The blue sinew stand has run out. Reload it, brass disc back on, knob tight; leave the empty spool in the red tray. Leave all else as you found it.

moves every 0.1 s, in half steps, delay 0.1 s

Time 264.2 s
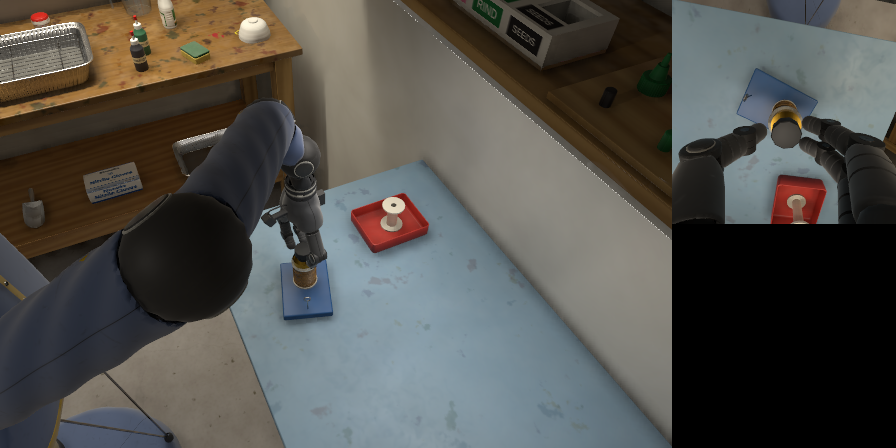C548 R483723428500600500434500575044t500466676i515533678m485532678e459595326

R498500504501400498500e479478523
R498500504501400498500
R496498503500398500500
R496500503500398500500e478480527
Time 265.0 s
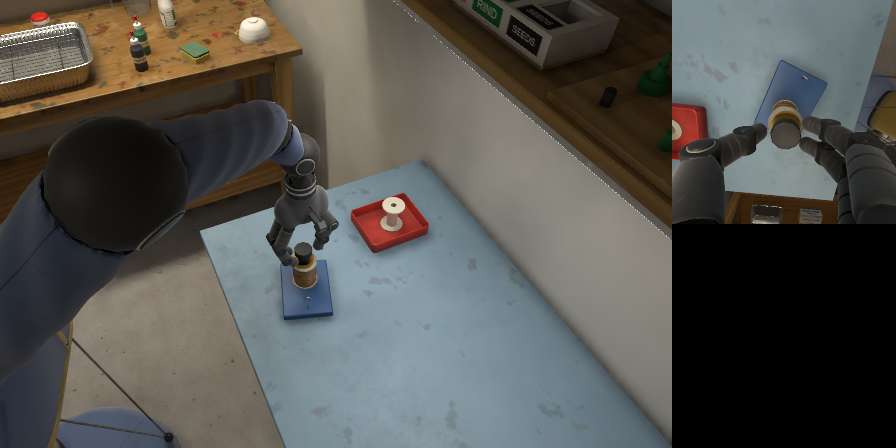C548 R483723429500600500423499436044t500466676i515533678m485532678e445581335

R496500503501394498500
R495500502501396498500
R496500500501396498500e472486538
R497498501500394500500
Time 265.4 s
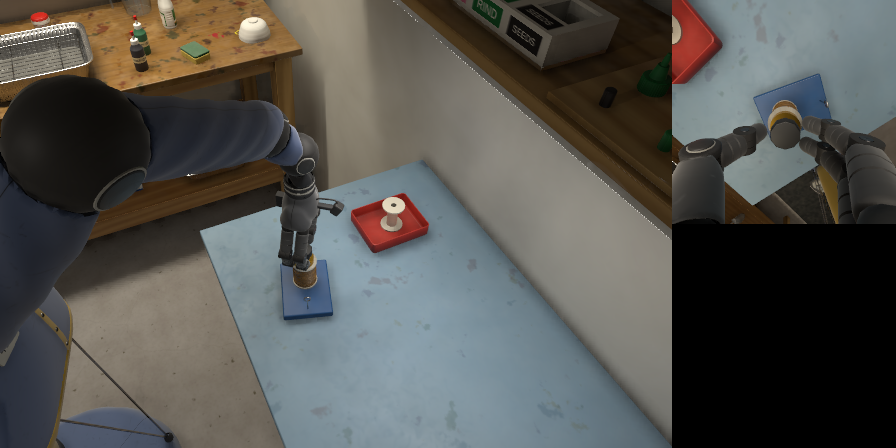C548 R483723429500600500491500400044t500466676i515533678m485532678e436575341

R496498503500394500500
R495500502500394500500
R496500500501396498500e470492543
R496500500501396498500
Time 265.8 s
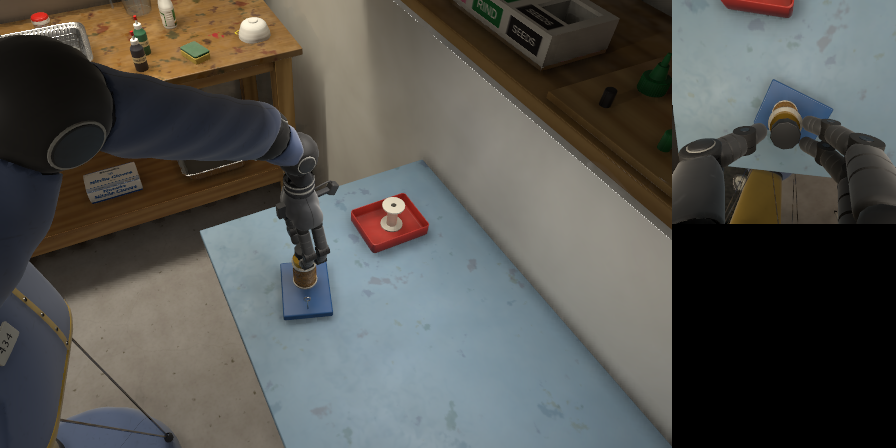C548 R482723429500600500564500424044t500466676i515533678m485532678e426570349

R497498501500422500500
R497500501500464500500
hold
R498500499500500500500
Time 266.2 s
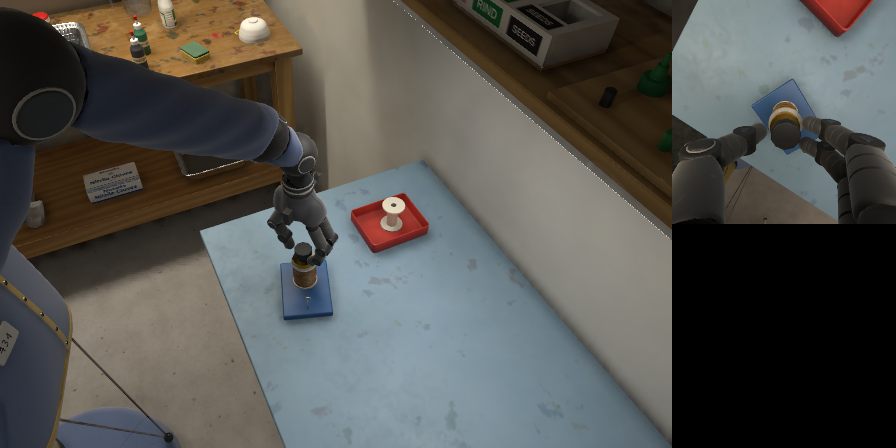C548 R482723429500600500587500451044t500466676i515533678m485532678e422568352

hold
hold
Rt500504500i500495500m500496500
hold
Rt500504500
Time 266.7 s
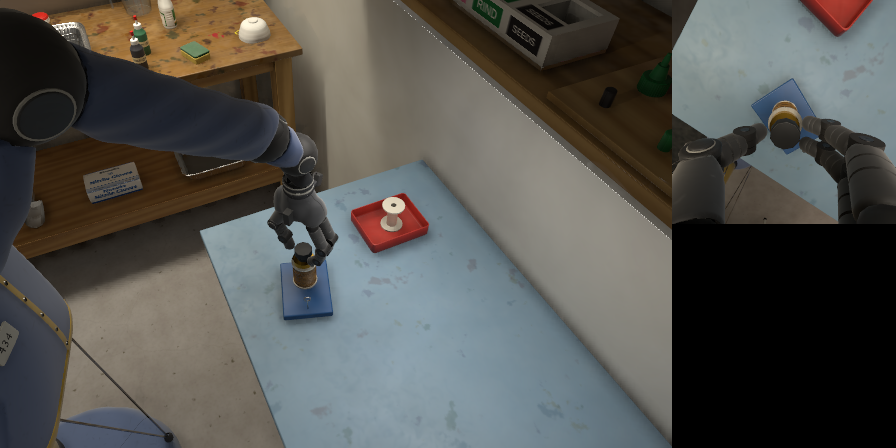C548 R482723429500600500587500451040t500468676i515531678m485530678e422568352

Rt500504500i500495500m500496500
Rt500504500i500495500m500496500
Rt500501500
Ri500499500m500501500
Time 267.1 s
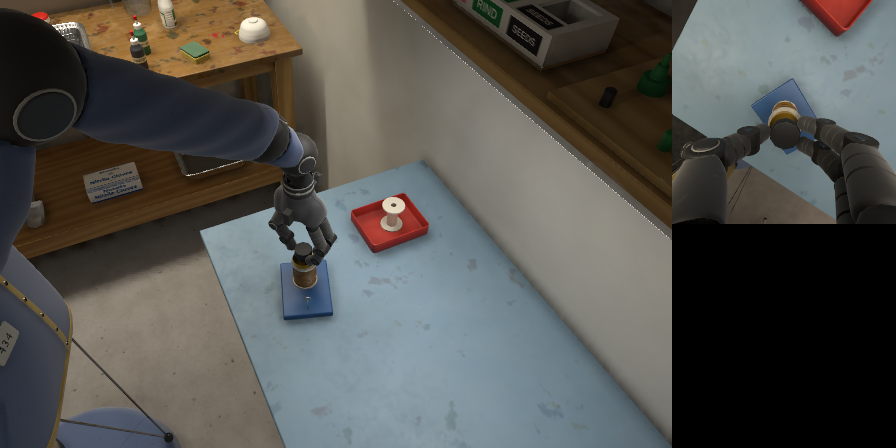C548 R482723429500600500587500451031t500473676i515525678m485526678e422568352

Rt500511497i500492498m500493498
Rt500521493i500485495m500486496
Rt500526490i500481493m500481494
R499500502500528500500i500481493
R499502502500570500500t500525490i500480493m500480494
R499502502500596500500e555530476
R500502500500604500500
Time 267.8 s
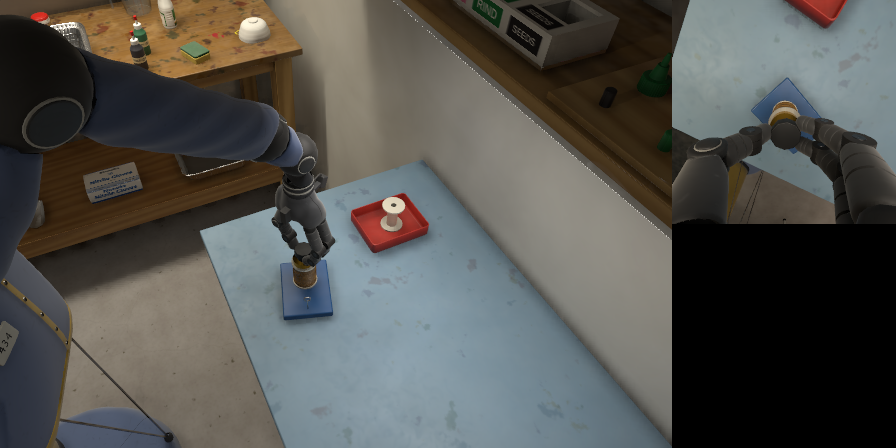C548 R482723429500600500566500425028t500474676i515524678m485525677e428571348

R500502500500606500500e555536474
R500504500500608500500
R500504500500604500500e555540479
R500504500500604500500
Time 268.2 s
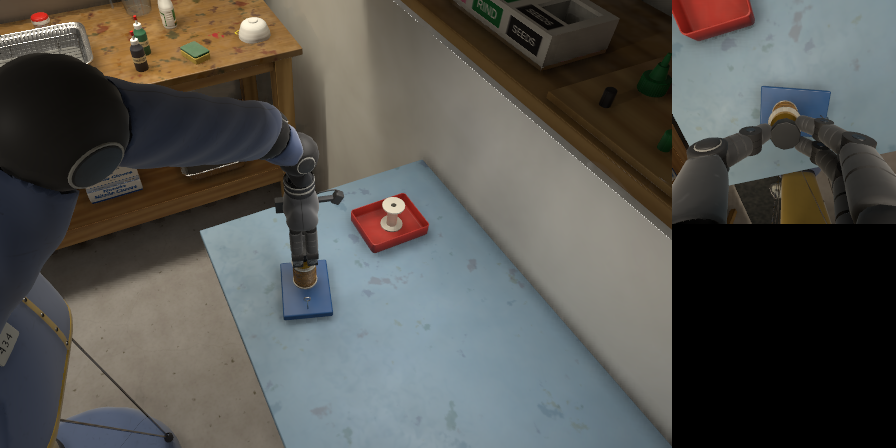C548 R483723429500600500493500400028t500474676i515524678m485525678e437576340

R500504500500606500500e553542479
R500504500500606500500
R500504500500604500500e551544483
R498504499500604500500
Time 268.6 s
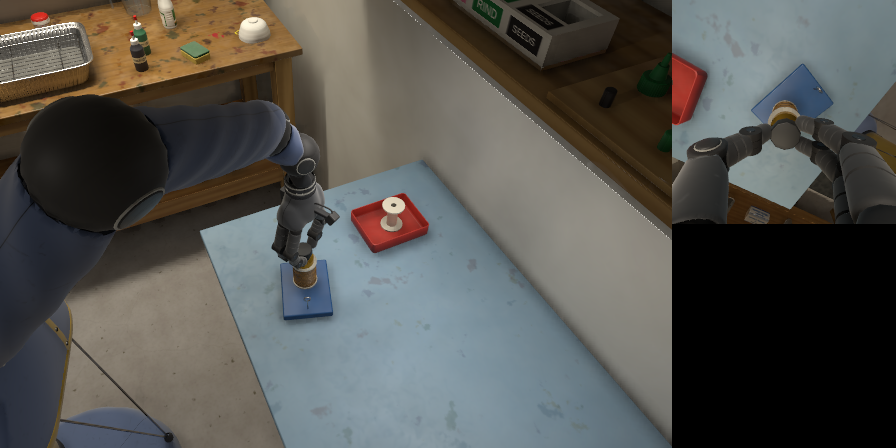C548 R483723429500600500425500434028t500474676i515524678m485525678e446582334

R498504499500606500500e548546484
R498504499500606500500
R498504499500604500500e542546488
R498506499500602500500
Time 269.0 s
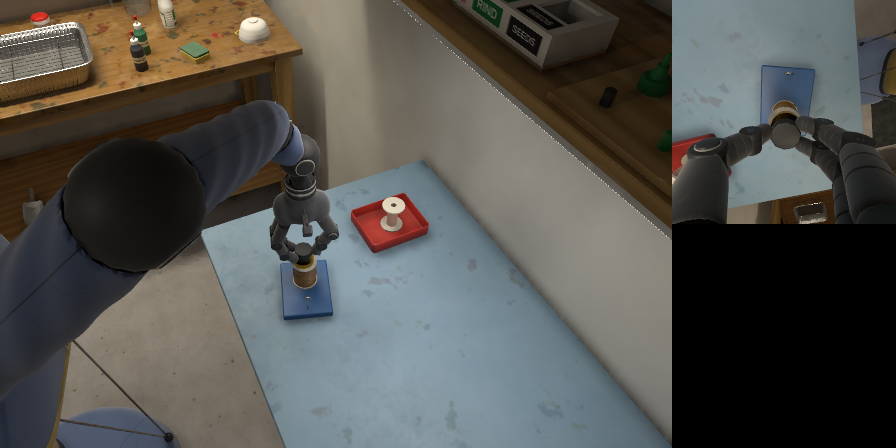C548 R483723429500600500400500506028t500474676i515524678m485525678e454589329

R498506499500600500500e539546493
R498506499500600500500
R497506501500600500500e535546497
R497506501499600502500
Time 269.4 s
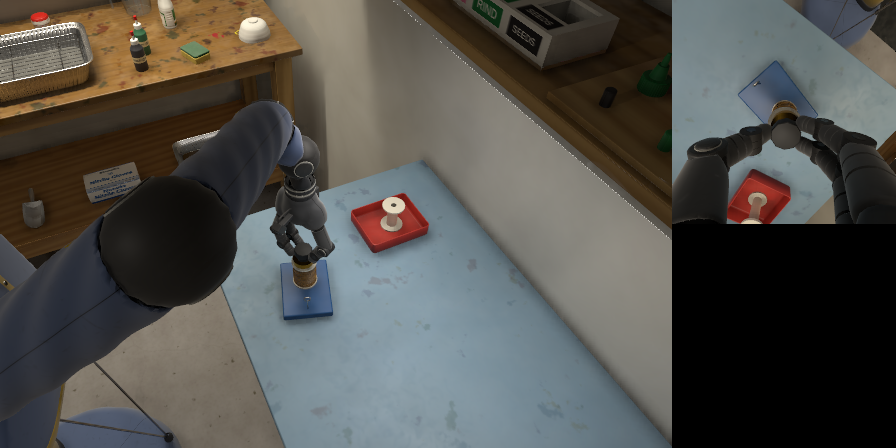C548 R483723428500600501431500573028t500474676i515525678m485525678e460596325

R497506501499602502500e532546498
R499506502500602500500
R499506502498596499500
R499506502499584502500e525540504
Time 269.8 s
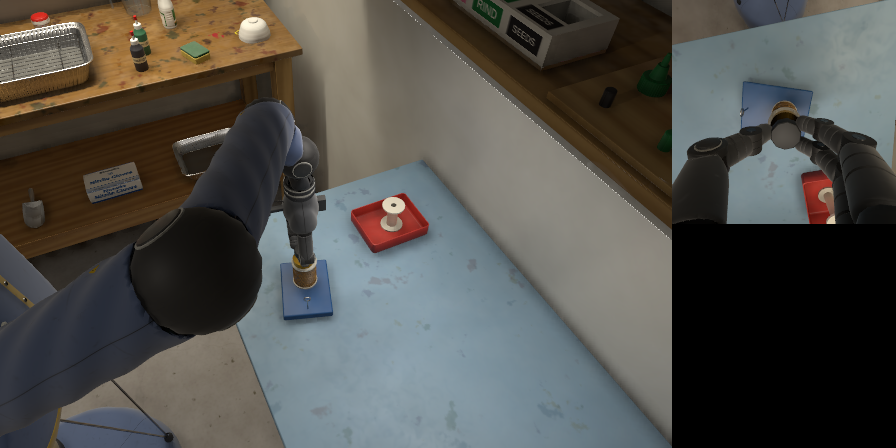C548 R482723428500600501499499600028t500474676i515525678m485525678e465604323

R500506500500568500500
R500506500500552500500
R500506500500538500500
R500506500498520499500
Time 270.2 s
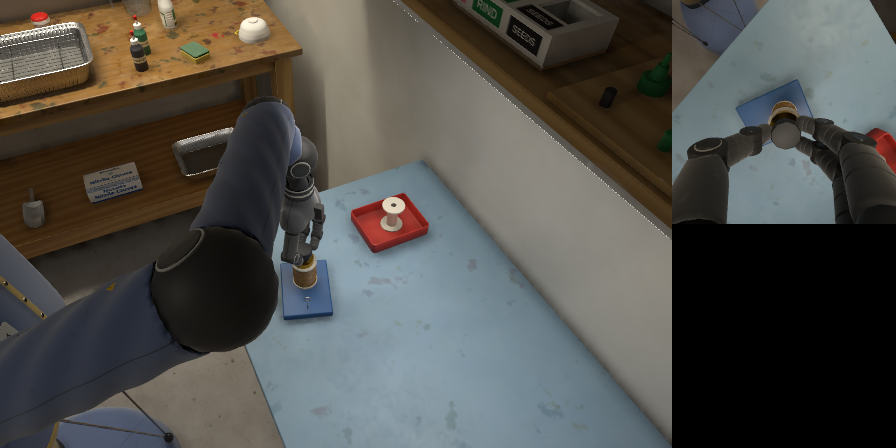C548 R482723428500600501542499591028t500474676i515524678m485526678e468607321

R500506500498508499500
Rm500479492
hold
Rt500516494i500487496m500486495
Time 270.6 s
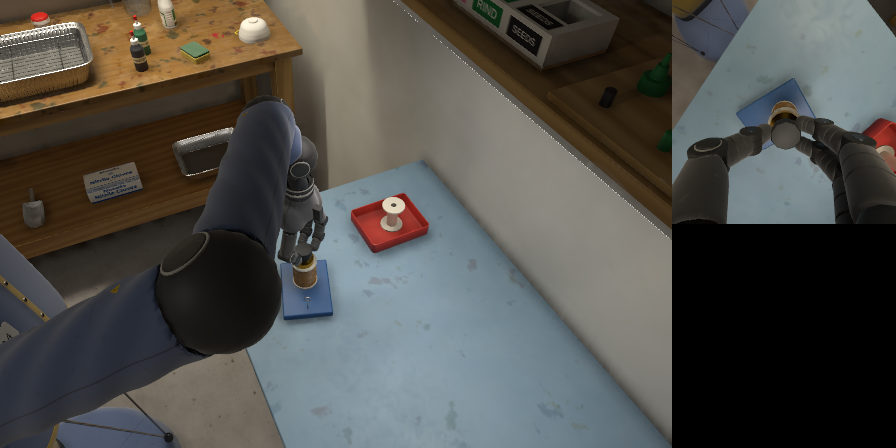C548 R482723428500600500546500589029t500474676i515524678m485526678e468607322

R500504500t500504499i500497499m500497499
R500502500t500499500i500501500m500501500
Rt500498500i500502500m500502500
R500496500t500497500i500503500m500503500
R500478500t500495500i500505500m500505500
R496452503501500498500t500486500i500515500m500513500e489480499
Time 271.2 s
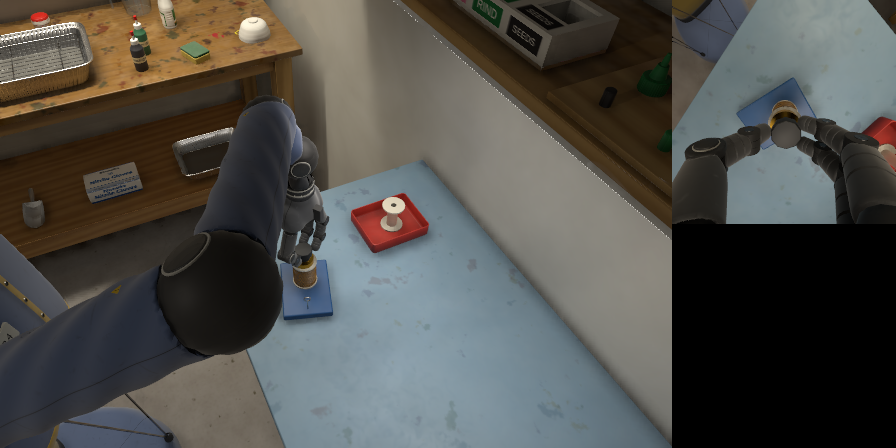C548 R483723428500600500548500588035t500471676i515528678m485529678e467607322

R491424504505500494500t500479500i500524499m500519500e479466487
R486408511511500487500t500474500i500526500m500525500e474460476
R477404520516500481500t500473500i500526500m500527500e474462467
R469410531521500477500t500477500i500521500m500524500e477466470
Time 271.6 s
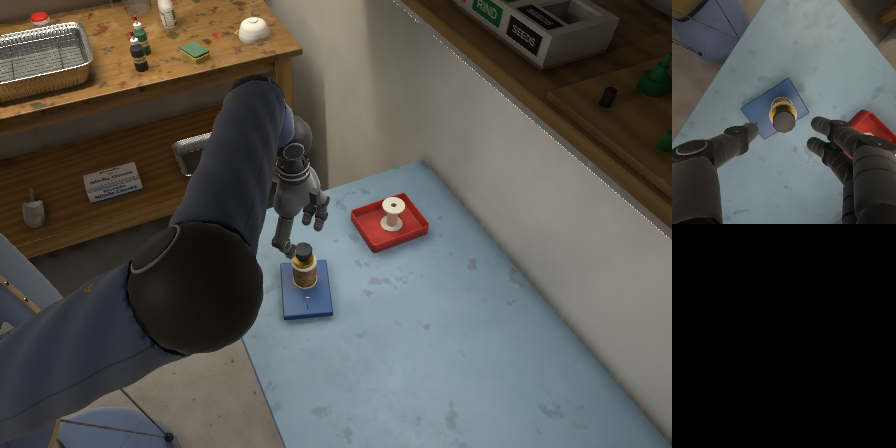C548 R481706430507600506548491588083t500447677i515553678m485551678e461596315

R459424542521500477500e479472483
R455440549517500479500
R460462545512500486500
R470478534508498493500
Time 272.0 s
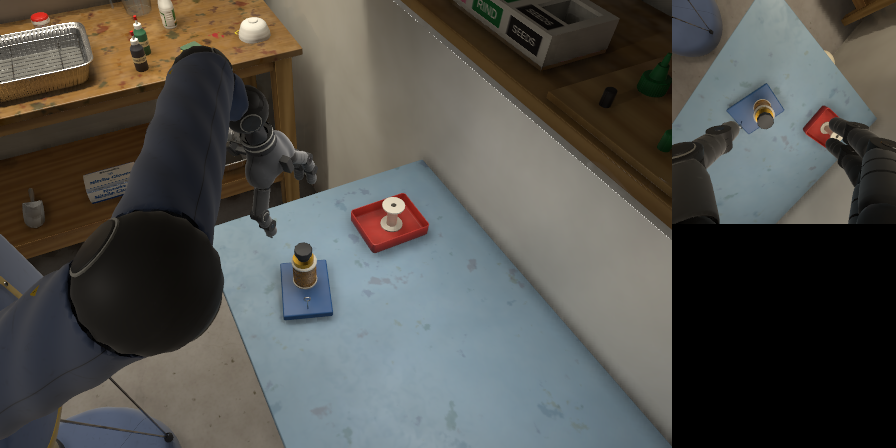C548 R474691439522596519545472585119t500429677i515570678m485570678e455589314

R484492519504498497500i500501500
hold
hold
hold
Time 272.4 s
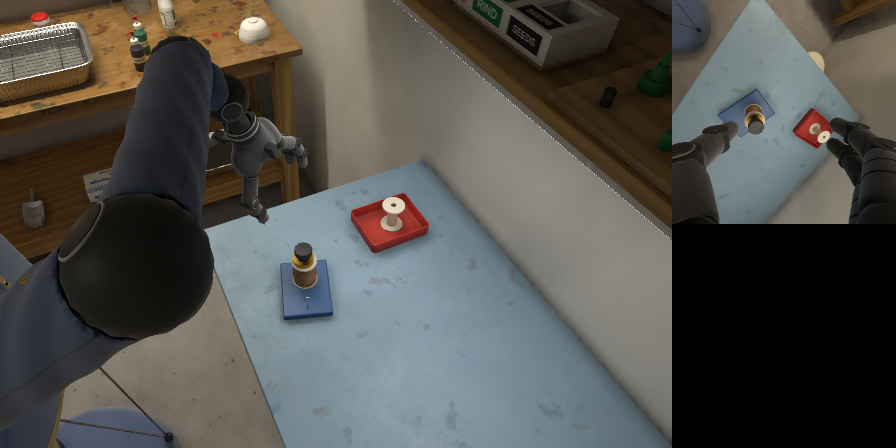C548 R471689442524595521544470585120t500428677i515570678m485570678e455589315

hold
hold
hold
hold
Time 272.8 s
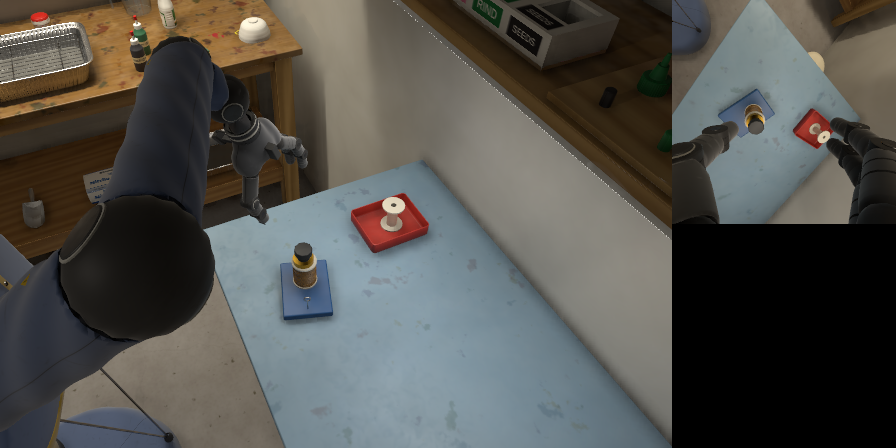C548 R471689442524595522544470585120t500428677i515570678m485570678e455589315

hold
hold
hold
hold
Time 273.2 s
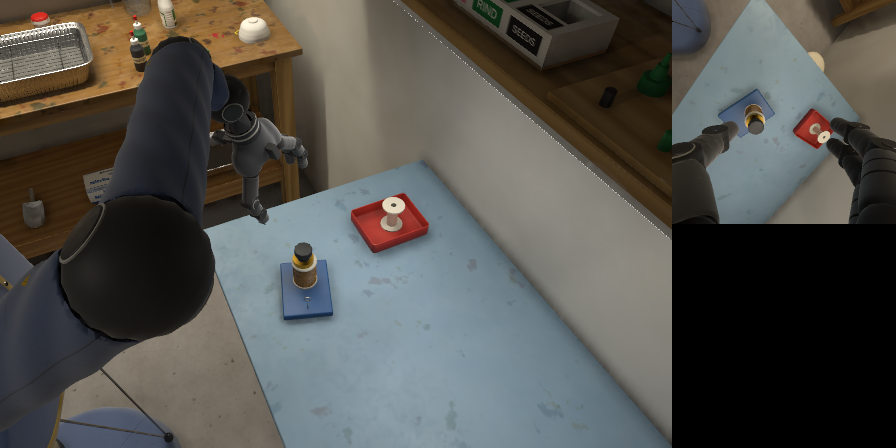C548 R471689442524595522544470585120t500428677i515570678m485570678e455589315

done
